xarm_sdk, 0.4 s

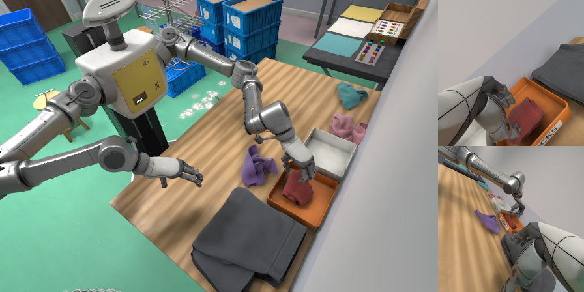R 555 -244 959, 14 11 -98, 77 61 18, 104, tips 9 -10 133, 25 112 135, 6 113 135, -12 113 132. L 847 19 905, 10 -1 -99, -97 21 -10, 43, tips 14 -21 134, 25 -80 135, 7 -80 135, -12 -81 132. Base. Camera 917 -448 1601, -41 47 -78, 80 59 -7
right.set_servo_cartesian([555.2, -243.7, 958.5, 169.9, -0.2, 128.6])
right.set_gripper_position(850)
right.move_thumb(8.8, -9.8, 133.1)
right.move_index(24.9, 112.2, 134.9)
right.move_middle(6.3, 112.8, 135.2)
right.move_ring(-11.6, 112.9, 131.7)
left.set_servo_cartesian([847.0, 18.6, 904.6, -174.0, 0.4, -102.0])
left.set_gripper_position(353)
left.move_thumb(13.8, -21.1, 133.8)
left.move_index(25.0, -80.3, 135.2)
left.move_middle(6.6, -80.4, 135.4)
left.move_ring(-11.6, -80.9, 131.7)
base.move(0.0, 0.0, 0.0)

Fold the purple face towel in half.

right.set_servo_cartesian([555.4, -243.8, 958.3, 169.8, -0.2, 128.6])
right.move_thumb(8.5, -9.9, 133.0)
right.move_index(25.0, 111.9, 134.5)
right.move_middle(6.7, 113.2, 135.4)
right.move_ring(-11.7, 112.8, 131.8)
left.set_servo_cartesian([823.2, 30.0, 932.8, -175.2, -0.1, -100.5])
left.set_gripper_position(404)
left.move_thumb(13.1, -18.3, 133.8)
left.move_index(25.0, -83.4, 135.2)
left.move_middle(6.6, -82.9, 135.4)
left.move_ring(-11.6, -84.0, 131.7)
base.move(0.1, 0.1, 0.0)
